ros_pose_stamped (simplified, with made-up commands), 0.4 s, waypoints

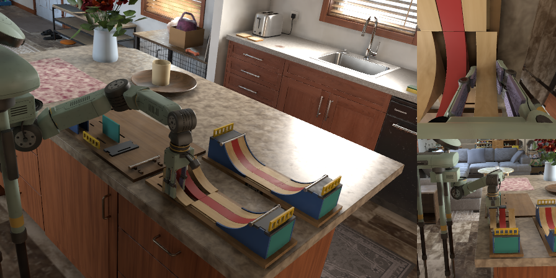R 477 -531 44, 0 0 -100, -100 0 0, 36. Base. Camera -341 -1360 837, 67 58 -46, 69 -71 10
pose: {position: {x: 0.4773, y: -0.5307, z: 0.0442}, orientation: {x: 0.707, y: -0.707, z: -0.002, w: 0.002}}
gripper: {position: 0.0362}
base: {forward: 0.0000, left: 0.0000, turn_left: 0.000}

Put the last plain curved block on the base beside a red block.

pose: {position: {x: 0.4773, y: -0.5307, z: 0.0433}, orientation: {x: 0.707, y: -0.707, z: -0.002, w: 0.002}}
gripper: {position: 0.0512}
base: {forward: 0.0000, left: 0.0001, turn_left: 0.000}
